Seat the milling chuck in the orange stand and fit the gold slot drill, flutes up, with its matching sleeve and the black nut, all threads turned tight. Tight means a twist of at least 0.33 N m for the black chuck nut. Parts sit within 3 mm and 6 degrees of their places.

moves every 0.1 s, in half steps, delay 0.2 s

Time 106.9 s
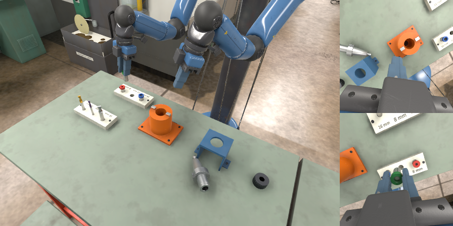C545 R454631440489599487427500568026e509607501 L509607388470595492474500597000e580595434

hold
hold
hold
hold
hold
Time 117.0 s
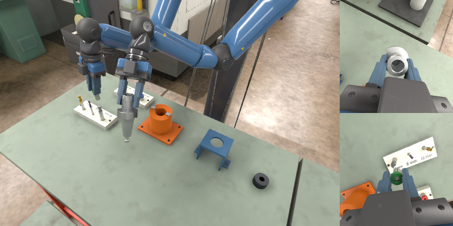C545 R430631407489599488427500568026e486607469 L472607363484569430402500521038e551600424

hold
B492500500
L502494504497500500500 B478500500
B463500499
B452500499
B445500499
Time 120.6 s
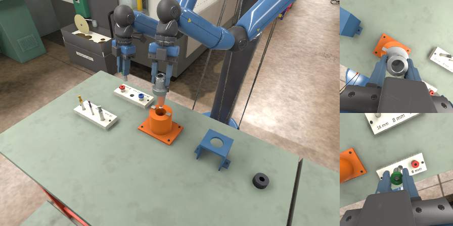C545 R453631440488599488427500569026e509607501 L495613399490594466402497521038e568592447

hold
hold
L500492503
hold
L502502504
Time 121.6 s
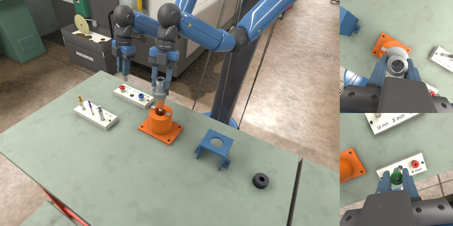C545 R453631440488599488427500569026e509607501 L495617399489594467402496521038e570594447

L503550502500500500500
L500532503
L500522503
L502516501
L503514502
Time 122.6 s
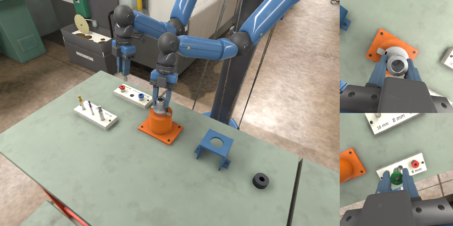C545 R453631440488599488427500569026e509607501 L495640399489594467402496521038e574598450

hold
hold
hold
hold
hold
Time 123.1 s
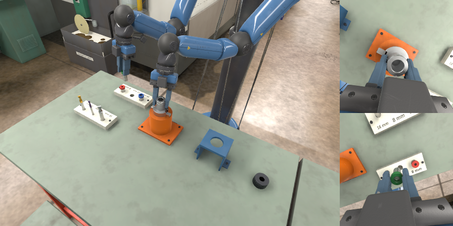C545 R453631440488599488427500569026e509607501 L495640399489594466402496521044e574598450

hold
hold
L500496503
L501478506
L504458508
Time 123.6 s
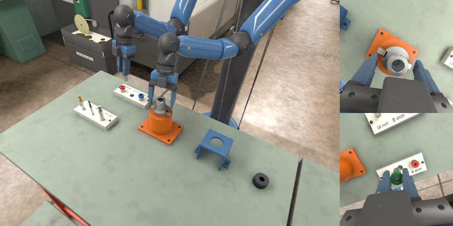C545 R453631440488599488427500569026e509607501 L495640399489594466402496521076e574598450

L505446509
R503496500 L508444509500498500500
R514492488500494500500 L517460498502494501500
R527486473500488500500 L531484483504488501500
R544476453500482500500 L553502465506478502500
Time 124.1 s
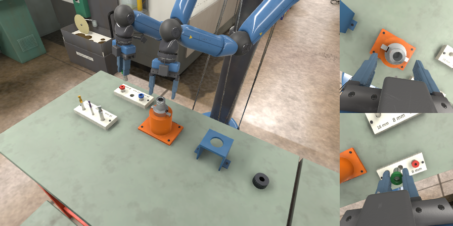C545 R454631440489599488427500568026e509607501 L497628401489594466402496520076e574598450

R559470437500474500500 L570512450508472503500
R567468431499472502500 L580516443509468502500
R568466429495472503500 L584516441510466503500
R570466430495472503500 L584518441509466505500
R569470432497474500500 L583516443508466503500
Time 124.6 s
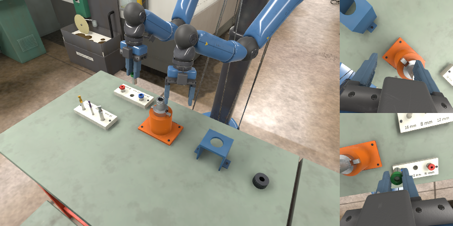C545 R468624425490598485414500551026e512604494 L514630389495596471400493496076e580601445

R569478432501478498500 L583516446509466502500
R569486432504484498500 L583516443509466502500
R563494435504490498500 L583516440510466503500
R557500443504494498500 L583516443510466503500
R541502461 L582516445508466503500
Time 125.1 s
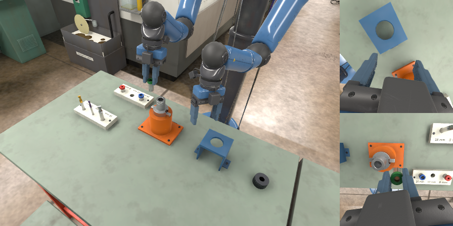C545 R487618405494598483405499532026e517598482 L537635373500598479408491462076e591604438

R523502477 L582516445508466503500
R509500492 L582518445509466502500
L580520443509466502500
L579526445508468503500
L578532447508468503500
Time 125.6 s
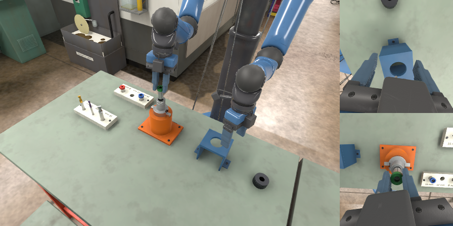C545 R495619397495599485405500531026e520594475 L560640357502599488425494434076e599603430

L575542447508468503500
L572546447508470503500
L565546457506474502500
L551540464504478501500
L535528474503486502500
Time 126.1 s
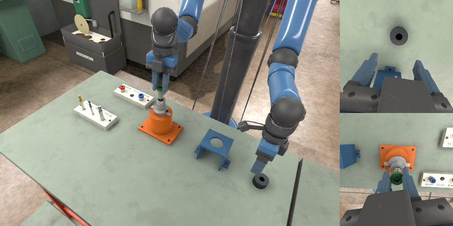C545 R495619397495599485405500531026e520594476 L581651342501600497449498414076e607599419

L521516486502492501500
L509508495500496500500
hold
hold
hold
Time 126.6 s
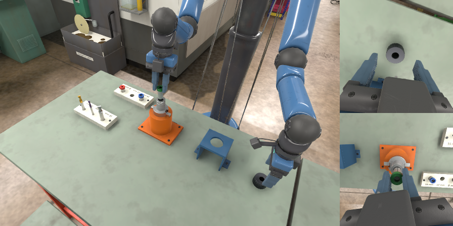C545 R495619397495599485405500531026e520594476 L588657337500600500458500409076e610595413

hold
hold
R502498501
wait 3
R502504501
R502510501
R502512501
R500512503
R500522503
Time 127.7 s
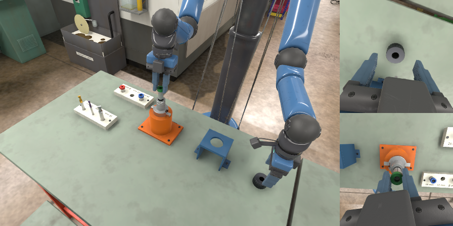C545 R495620397495599485405500531026e521595476 L588657337500600500458500409076e610595414

R502532501
R500532500
R500528500
R502522501
R502514501
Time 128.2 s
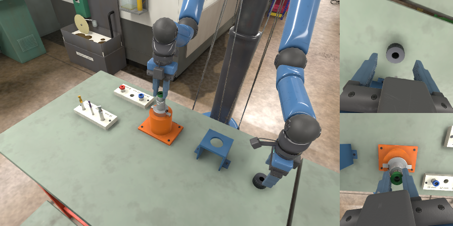C545 R495627397495599485405500531026e521596478 L588657337500600500458500409076e610595414

R499508502
R499502502
hold
hold
R500502500500500500515
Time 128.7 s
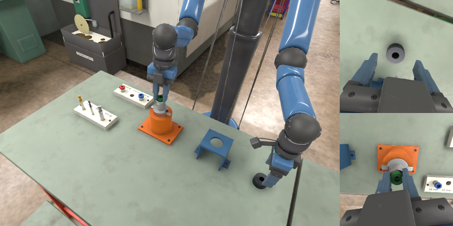C545 R495631397495599484405500531026e522597479 L588657337500600500458500409076e610595414

hold
hold
hold
hold
R502498501
R498488503
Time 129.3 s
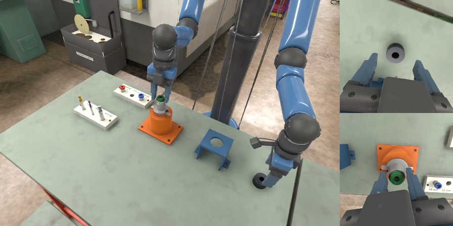C545 R495631397495599485405500531041e522597479 L588657337500600500458500409076e610595414

R491470505 L502498501
R479460507498504499500
R464466510497506500500
R442484518495510503500
R422502525493516505500
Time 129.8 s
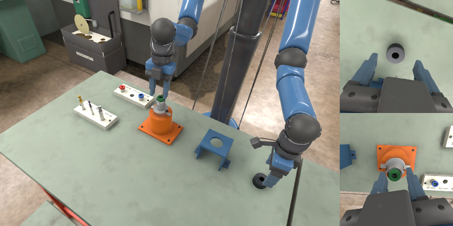C545 R493626398495599484405500532041e520596478 L588657337500600500458500409076e610595414

R408514530492520507500
R401520532489522507500
R400520533489522507500
R399520535489522507500
R399520535491522508500
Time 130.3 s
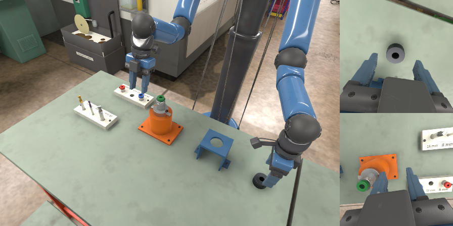C545 R474626404488597479410499544041e513598484 L588657337500600500458500409076e610595414

R400520533492522507500
R398518532489522507500
R397520534489522507500
R400522533492520507500
R401524529492518507500
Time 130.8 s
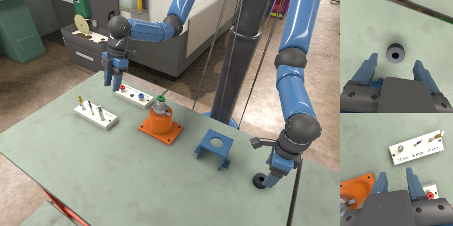C545 R443632415476593474423499564041e504599490 L588657337500600500458500409076e610595414

R406528523492514507500
R415534517495510503500
R433530511498506503500
R456520504499502502500
R478510498
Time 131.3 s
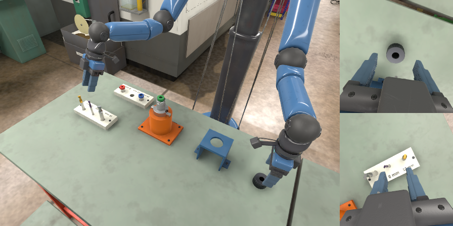C545 R416640422468590472434500575041e493594493 L588657337500600500458500409076e610595414

hold
hold
R502498501
hold
R497508498 L499508502
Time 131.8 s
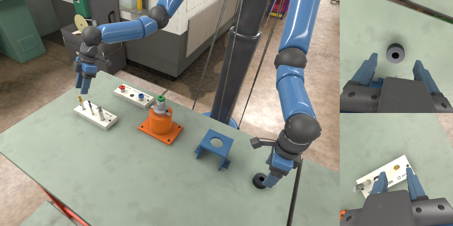C545 R409643423467590471435500576041e489590492 L588657337500600500458500409076e610595414

R492524494 L497522500
R489536489 L496534502
R486542486 L496540502
R486538486 L498544503
R489530491 L498544503
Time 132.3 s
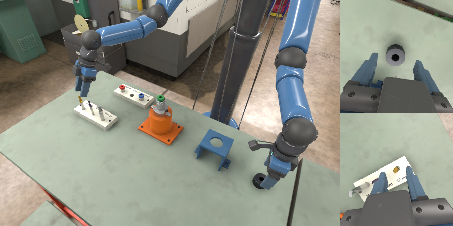C545 R408648421467590472435500576041e488587490 L588662337500600500458500409076e610595413

R494516495 L498538503
L498526503
R502500501 L499514502
hold
hold
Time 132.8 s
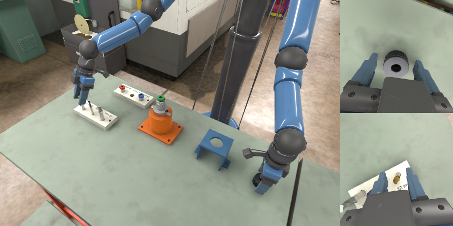C545 R405655419467590472435500576041e483579486 L587673337500600500458500409076e609593412

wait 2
R500500500500500500468 L500500500500500500460
L500500500500500500460
L500498500500500500460
L500498503500500500460
L500500503500500500460
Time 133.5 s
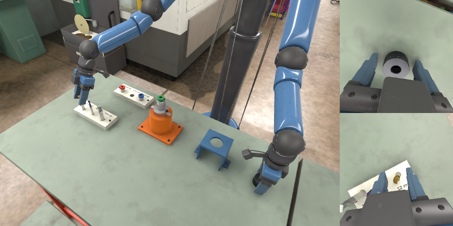C545 R405655419467590471435500576041e483579486 L587673337500600500458500409068e609593411

L500500500500500500490
L500500500500500500490
L500500500500500500490
R500490500 L500488500
R500474500500500500497 L499468502500498500500
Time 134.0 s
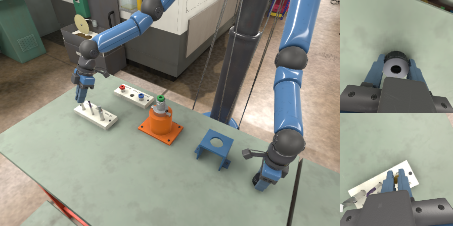C545 R405655419467590471435500576011e483579486 L587673338500600500458500409048e609593412

R502460501 L493438502500494500500
R500450503500498500500 L484412508500486500500
R500432503499494502500 L474400513500480500500
R502412501500490500500 L469398517500476500500
R506408499500488500500 L456406521500476500500
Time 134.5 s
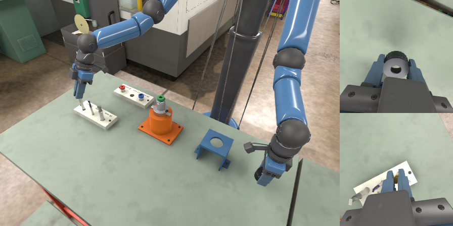C545 R405647419467590471434500575011e485583487 L585661338500600500463500407048e609596415

R514416496500488500500 L438422527500476500500
R532434492500488500500 L423440533501478498500
R554450486500488500500 L412456538503480500500
R574464484500488500500 L408464540500480500500
R589468478500486500500 L408468542499482502500
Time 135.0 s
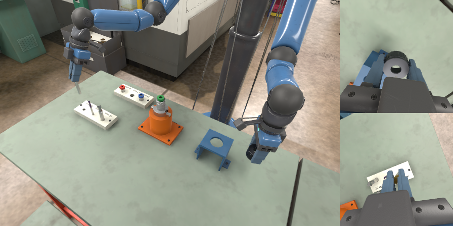C545 R409625418470590468426500568011e486585489 L570638345501600499485499401048e602596417

R597472477500486500500 L411470542499484502500
R603472476500486500500 L419472538500484500500
R603472476501486498500 L435478531500486500500
R600472477501486498500 L457484519502492501500
R599472474500486500500 L477492510502496501500
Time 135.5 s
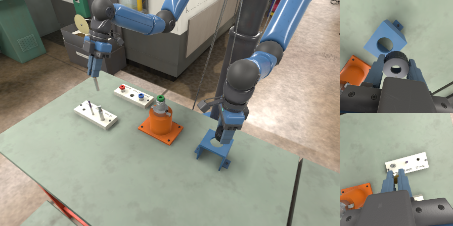C545 R434616412474590464418500558011e498594488 L545630356501600499502499400048e590592420

R601474475500486500500
R601472475498486499500
R603474476500486497500
R601478478501486498500
R600484477500486500500
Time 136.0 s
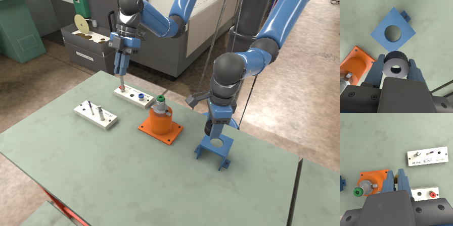C545 R461608405479590461411500546011e509598486 L539628359500600500506500400048e586590420

R597490477500486500500
R590496479500486500500
R571500484500490500500
R547502491498494499500
R527500495500496497500
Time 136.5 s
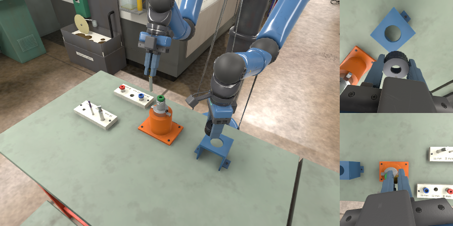C545 R488605399485590459406500534011e520600483 L539628359500600500506500400048e586590420

hold
hold
hold
hold
R502512501
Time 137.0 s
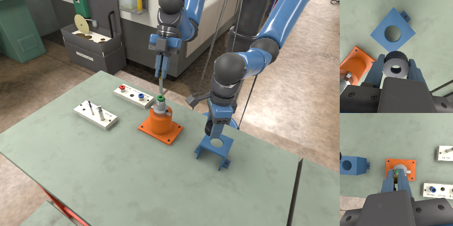C545 R495605397487590459405501531011e523600482 L539628359500600500506500400048e587590420

R500526503
R500524503
R499518502
R499516502
R502518501
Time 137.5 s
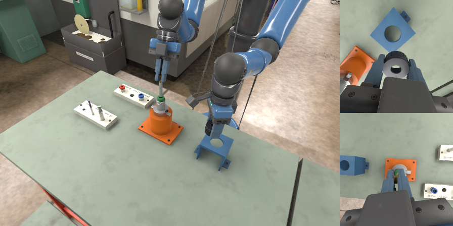C545 R495609397487590459405501531011e523601484 L539628359500600500506500400048e587590420

R502528501
R502540501
R500540503
R500532503
R500524500
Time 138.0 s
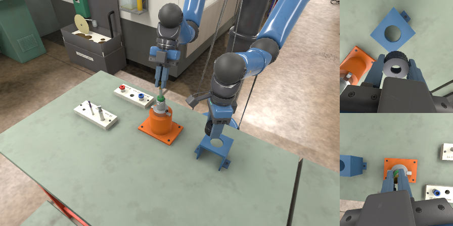C545 R495617397487590459405501531011e524604487 L539628359500600500506500400048e587590420

R500516500
hold
R502500501
hold
hold
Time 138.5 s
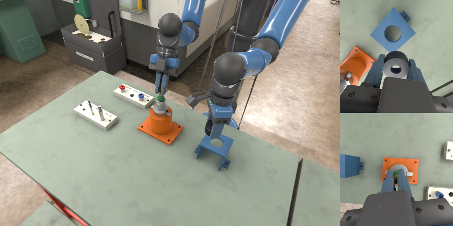C545 R495623397487590459405501531011e525605490 L539628359500600500506500400048e587590420

R502502501500500500527
hold
hold
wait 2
R499498502
R499488504
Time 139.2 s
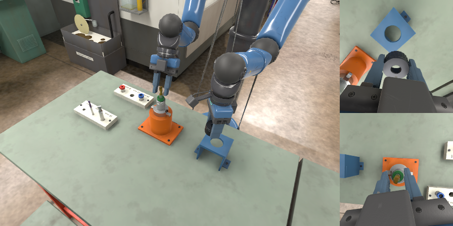C545 R495623397487590459405500531038e525605490 L539628359500600500506500400048e587590420

R503468510
R503458515 L494492508500498500500
R499458517 L480486520500496500500
R483468522500504500500 L462478536497492500500
R462484529500510500500 L445470551496490502500
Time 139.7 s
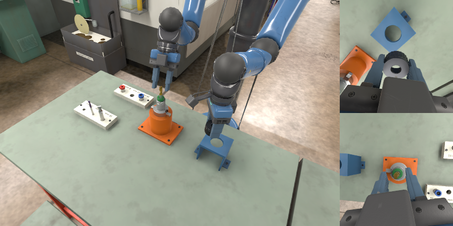C545 R495618399487590459405501531038e525605489 L538628359500600500507500400048e586590420

R442498538500514500500 L433464559495488506500
R425506548500518500500 L428462563493486509500
R414508552500522500500 L427464564491486511500
R412508553502522501500 L428466563494486511500
R412506553502520501500 L429470564499488507500
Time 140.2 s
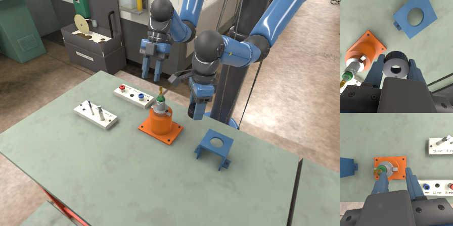C545 R483614408483590460409501541038e520606492 L523620373496600495517496402048e579591427

R412506553500520500500 L429478564503488502500
R412506553500522500500 L432486564507490498500
R411508555500522500500 L439492559508492493500
R415506550500520500500 L453496547506494492500
R424504545500518503500 L470498532505496494500
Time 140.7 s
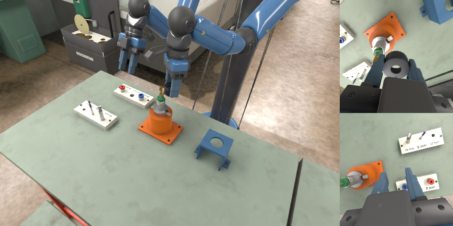C545 R458616423475590465419501559038e513606498 L503614391493600494529497404048e569586434

R444504535500516503500 L486496517504498495500
R466502524500510500500 L498496506
R483498512500504500500
R495498503
hold
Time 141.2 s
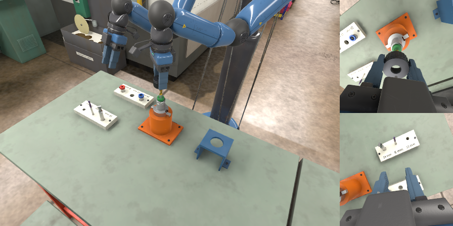C545 R440618434470590469429501570038e506605501 L495613399499600498532499405048e562581436

hold
hold
hold
L502514501501498498500
L502530501502494497500
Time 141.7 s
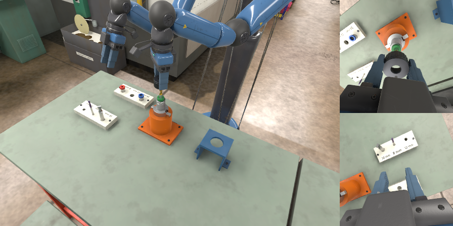C545 R439618434470590469429500571038e506605501 L495613399498600498532499405048e563581436

L502542501
L500548500
L502548501
L502540501
L502528501
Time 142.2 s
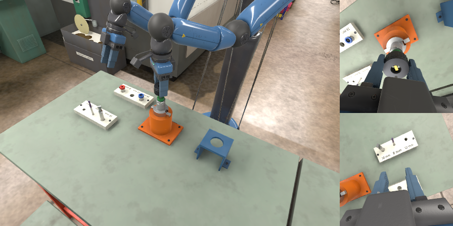C545 R439618434470590469429500571038e506605501 L495623399500600500534500406048e564582437

L499518502
L499514502
L502510501500506500500
L502504501500536500500
L500502500500570500500
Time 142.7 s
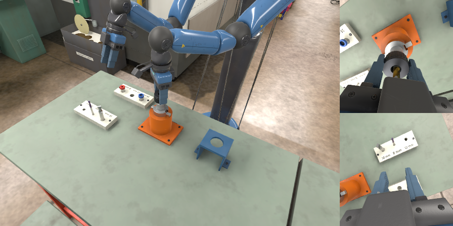C545 R439618434470590469429500571038e506605501 L495631399500600499534499406048e565584437

L502502501500594500500
L502502501500604500500
L502502501500608500500
L502502501500608500500
L502502501500608500500
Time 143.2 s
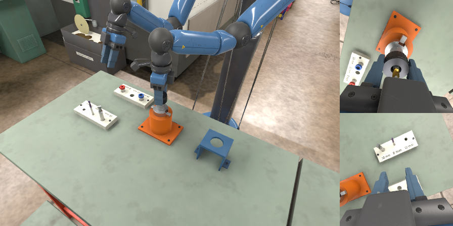C545 R439618434470590469429500571038e506605501 L495631399500600500468500405048e565584437

L500502503500608500500
L500502503500608500500
L502502501500608500500
L502502501500608500500
L502502501500610500500
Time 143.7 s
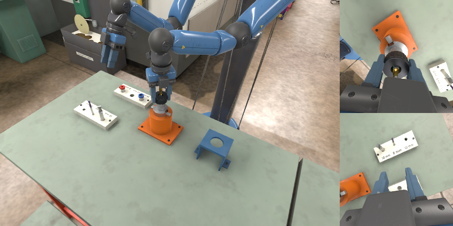C545 R439618434470590469429500571038e506605501 L495632399500600500402500480048e565584437

L502502501500608500500
L502502501500608500500
L502502501500610500500
L502502501500608500500
L502502501500608500500
